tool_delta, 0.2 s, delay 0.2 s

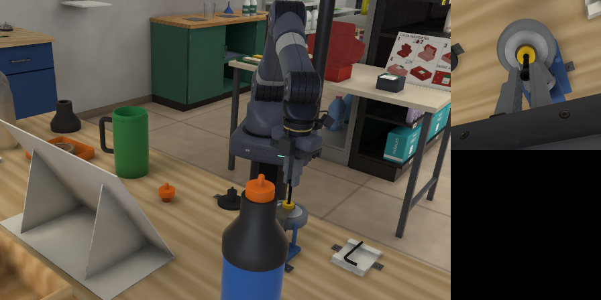R 179 474 932, 0 100 0, 71 0 -71, 12. Base. Camera 1438, 2 40 92, 100 -5 0

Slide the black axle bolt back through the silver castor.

R500500508500500500488 B500500500
